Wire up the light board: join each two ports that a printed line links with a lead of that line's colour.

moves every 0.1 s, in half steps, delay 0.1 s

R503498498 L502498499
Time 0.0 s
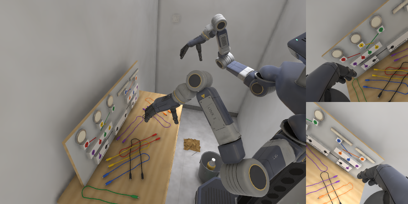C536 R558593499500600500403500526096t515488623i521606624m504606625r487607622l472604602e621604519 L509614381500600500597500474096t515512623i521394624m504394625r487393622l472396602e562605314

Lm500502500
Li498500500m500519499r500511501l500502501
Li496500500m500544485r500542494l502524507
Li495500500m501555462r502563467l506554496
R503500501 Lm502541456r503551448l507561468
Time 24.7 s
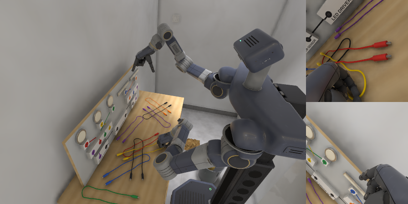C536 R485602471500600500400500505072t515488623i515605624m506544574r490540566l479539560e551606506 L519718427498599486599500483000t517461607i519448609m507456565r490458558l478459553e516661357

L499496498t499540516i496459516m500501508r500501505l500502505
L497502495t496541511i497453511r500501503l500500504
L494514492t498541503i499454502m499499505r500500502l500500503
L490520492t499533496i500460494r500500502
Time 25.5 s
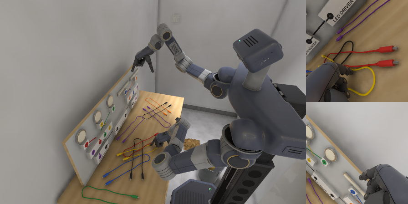C536 R484602471500600500400500505072t515488623i515605624m506544574r490540566l479539560e551607506 L515715427498599486599499483075t514513623i516390622m506456574r490459565l478460559e514660356

L487494495t501479504i500524506r500500497
L488494496t501484502i500517503m500500497r500500497
L489494498i500512502m500500497r500500497l501500498
L489490498t500495500i500507500m500500497l501499498
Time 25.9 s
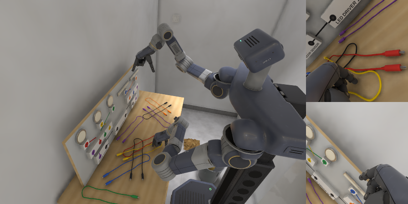C536 R485602471500600500400500505072t515488623i515605624m506544574r490540566l479539560e551607506 L512714427498599486599500483042t515492627i515414628m506456570r490459562l479460556e513659355

L493484497t500513498i500487497m500500504r500500502l500500503
L496478498i500485497l499500503e491486501
L498468497e490482502
L498458497t500505499r500500502l500500502
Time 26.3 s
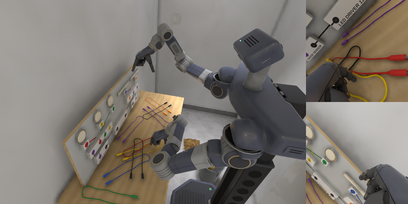C536 R485602471500600500400500505072t515488623i515605624m506544574r490540566l479539560e551606506 L510709426498599486599500483059t515503625i515402625m506457574r490459563l478460558e512656355

L499448498r500500502
L502444499r500500502
L502450499
L503464498
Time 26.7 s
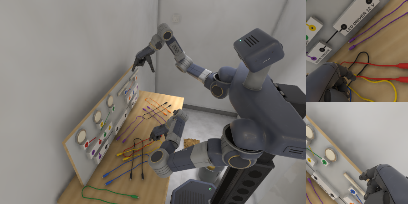C536 R485602471500600500400500505072t515488623i515605624m506544574r490540566l479539560e551606506 L510699427498599486599500483061t515505624i515402625m506456574r490459565l479460559e510654356

L501482497
L501494497
hold
hold
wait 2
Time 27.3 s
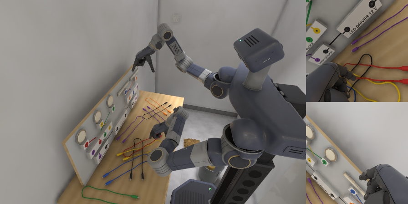C536 R485602471500600500400500505072t515488623i515605624m506544574r490540566l479539560e551606506 L510696426498599486599500483061t515505624i515402625m506456574r490459566l479460560e509652356

L503500498
hold
L502500499
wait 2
R502502492504496499500t500504501i500496501 L493494493500504500500t500496500i500505500e490488490
R503506486510492500500t500512501i500489501e503490501 L481490487498510501500t500491499i500512495
R503512476517486500500i500489501e511480505 L464482476498520501500t500488494i500512492
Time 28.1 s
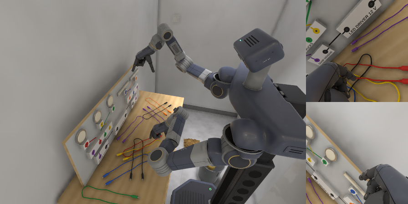C536 R485603471500600502400500503068t515490624i516603625m506544574r490540566l479539560e551606506 L509695426497599486598500481057t515503625i515405625m506456574r490459566l479460560e508650354

R504516468524480500500t500511499i500487495e513472505 L447476469498530501500t500488488i501513483
R505524458531474503500t500510494i500487488e511470502 L427472461497538502500t501488484i501511487
R506532452538468505500t500513487i500486483e501484497 L411472457494546502500t501490487i501510491
R506534449542464508500t501512484i501489487e494494495 L399480460494550502500t501487493i501510498
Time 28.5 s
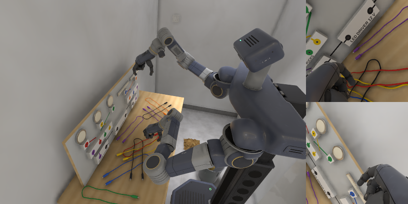C536 R485607465497597522401500486042t515506621i516583617m506544574r490540566l479539560e553600507 L495690419493599484591500458031t516486611i516423609m506456574r490459566l479460560e504643336

R508536448542464512500t501510488i501490494 L392490468495552503500i500506499
R509536450542464515500t501512494i501490499 L390500474496552505500t501490499i501505500
R509536450540462516500i501495500 L389508480498552504500t500498500i500501500e504472453
R510538452538462520500t501509499i501495500 L391516483498550504500t499503499i500503499m500500499r500500499l500500499e501474473
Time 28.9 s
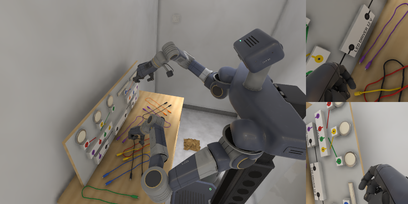C536 R485614456481587546407500463024t517519607i517571608m506544574r490540566l479539560e552600506 L474689413485598484571499430017t517475607i517431608m506456574r490459566l479460560e504638324

R511540453538464523500t500499499i501497499 L399522485499546506500t500503500i500503500m500500501r500500501l500501500e499484491
R511540456536464524500t500508496i502487494m500500498r500501498l500501498e492526498 L419532488499538506500t500498500
R511538456534464528500t500501500i500498500m501500500r500501500l501500500 L438538492501528504500m500500501r500500501
R509540457531464530500m500500501 L463542496499518503500
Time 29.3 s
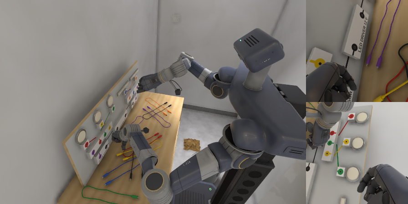C536 R486622446454566560421500439013t517526606i518564606m506544574r490540565l479539559e550602505 L452694410478597489544499410016t517476606i517434608m506457574r490460566l478461559e504634320

R509540457530464533500t501501500i500500501m500500501 L482540498499510503500t500498499i500504499m500500499r500500499
R510540459528462534500t500500501i499502501 L494532499t501498500i500501500m500500499r499500500
R510538459525462536500 L503520501t500499499i500502499r500500499
R509538460522464538500e515546514 L503508501t501500500i500498500m500500501r500501500
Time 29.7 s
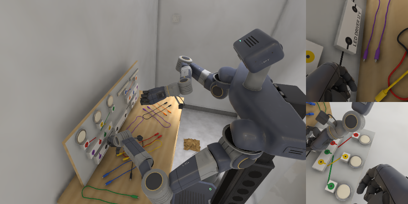C536 R487631436422533553444500417010t517529606i518564607m506543574r490541566l479539560e552611507 L446703409476597490536500407011t517472606i518436607m506457574r490460566l478461560e505639323

R507540461520464540500 L503502501r500500501
R505538462517464539500 Lt500500501i500499501r500500501
R507536464515464539500
R506530469511470536500e535558512
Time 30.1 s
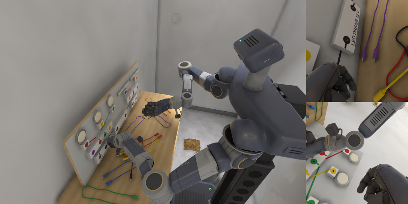C536 R487638427407506535465500406011t517528607i517565608m506543574r490541566l479539560e555620510 L446703409475596491536500407011t518472606i518434607m506457575r490460566l478461560e505639323

R505524475508476529500
R502516482505482521500
R502510489502488513500
R503504493502494506500
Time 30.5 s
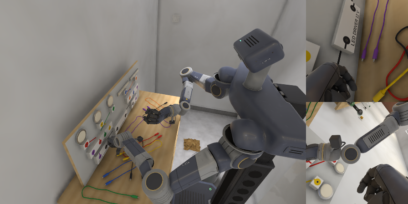C536 R488643421403483516484500401011t517528607i517565608m506543574r490541566l479539560e562632511 L446703409475596490536500407011t517472607i518435608m506457575r490460566l478461560e505639323

hold
hold
hold
hold
hold
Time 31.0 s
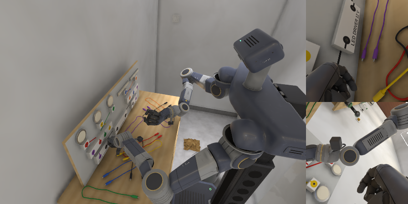C536 R488643420403481514486500401011t517528607i517565608m506543574r490541566l479539560e562632511 L446703409476596490536500407011t517472607i518435608m506457575r490460566l478461560e505639323

R504496499 L503498501
hold
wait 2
L502506499500498500500
L501516497500494500500
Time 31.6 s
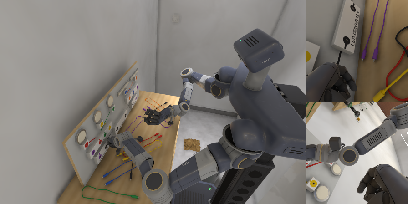C536 R488643420403481514486500401011t517528607i517565608m506543574r490541566l479539560e562631512 L446703410475596490536500407011t517472607i518435608m506457575r490460566l478461560e505639323

L501530497500492500500e501510512
L499540498502492499500e502514513
L500542500
L503542501500498500500
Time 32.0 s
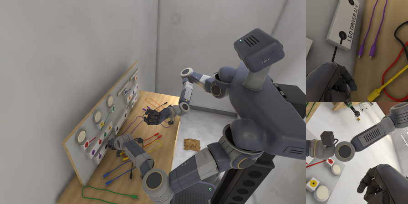C536 R488643420403481514486500401011t517528607i517565608m506543574r490541566l479539560e562631512 L446711409477597490541500409011t517472607i518435608m506457575r490460567l478461560e506642325

L502534499
L503528498t500496500i500504500
L502516499t500495500i500505500
L502508499i500505500
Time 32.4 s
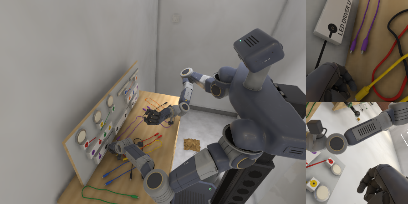C536 R488643420403481514486500401011t517528607i517565608m506543574r490541566l479539560e562631512 L446718409477597489541500409008t517470607i518436608m506457575r490460567l478461560e507646327

L502504499i501505500
Lt500499500i501505500
Lt500498500i500505501
Lt500501499i500501500r500500499
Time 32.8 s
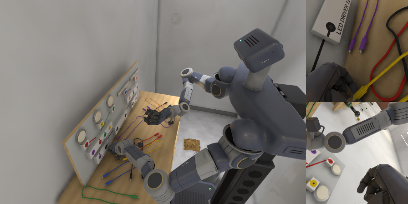C536 R488643420403481514486500401011t517528607i517565608m506543574r490541566l479539560e562631512 L445718409476597490542500409003t517467607i519442608m506457575r490460567l478461560e507646327

Lt501496497i501504498m500500497r500500497l501499498
L503502498t501492495i501507495
L503496498t501490495i501508495m500500497r500500497l501499497
L505486497t501490496i502509496m500500497r500500497
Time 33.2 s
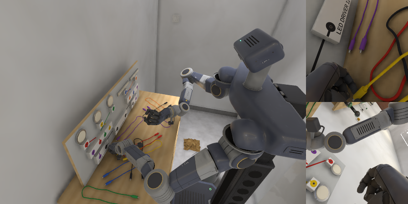C536 R488643420403481514486500401011t517528607i517565608m506543574r490541566l479539560e562631512 L445719409477597490542500409001t518466605i519443607m506457572r490460564l479461558e507646327

L508470497500502500500t500494498i501506498m500500497r500500497l500500498
L511458495500506500500t500497499i500504499m500500497r500500497l500500498
L519442489502514499500i500504498m500500497r500500497l500500498e495470472
R502500496 L530430484501520497500m500500497l500499498
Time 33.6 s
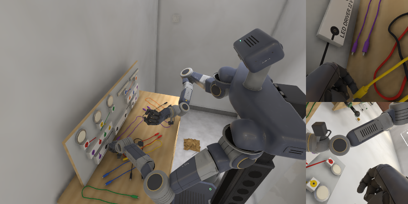C536 R488643420403481514486500401011t517528607i517565608m506543574r490541566l479539560e562631512 L447713409477597490540500408000t517465606i518443607m507457569r490460561l479460555e506644325

R499506488500502500500 L542420476501528497500t501496498m500500497r500499497l500499498
R497514478500504500500 L551416472501536494500t501495498i501506497m500500497l500499498
R491526460501506502500 L558412467501540494500t501494497i501507496l500499498
R488540440501506502500 L562412467501544494500t501492497i502508496m500499498r500499499e514472454
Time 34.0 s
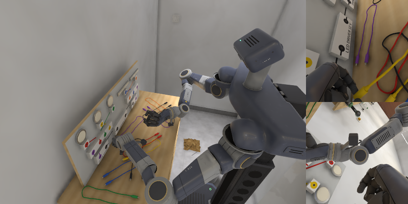C536 R487645417403481516484500401011t517528607i517565608m506543574r490541566l479539560e557637507 L456695404477597496517500401001t518466606i519443607m507456565r490459557l478459552e509635311

R484552424500508500500 L560414468500544493500t501491496i502508495e511470463
R482560415500510500500 L557420470500540493500t501490495i502509495m500499499r499499499e509474472
R486558420500510500500 L548432474500534493500r499499499e506480481
R489548435500508500500 L540446480499528496500t501490495i501511494e504484488
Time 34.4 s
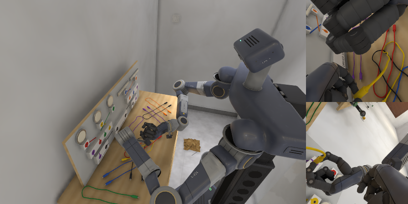C536 R483655403404480522478500402011t517528607i517565608m506543574r490541566l479539560e548649493 L468679398480598502489500401001t518465606i520443607m507455563r490458557l478458551e511631305

R492532454500506500500 L530460487499520496500r500499499e499486496
R496518473 L520474494499512498500t501492496i502509495
R499508488 L509488499499506498500t500495498i501506497l500500499
Lt500496499i501505498
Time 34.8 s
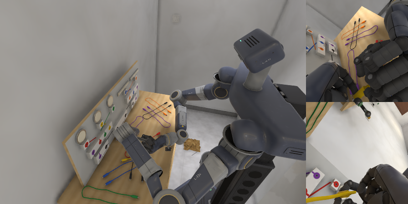C536 R481663392406480526473500404011t517528607i517565608m506543574r490541566l479539560e544657480 L474670394483598505474500403000t518465606i519444608m507455563r490457556l478458551e512628302

hold
Li501505497
hold
hold
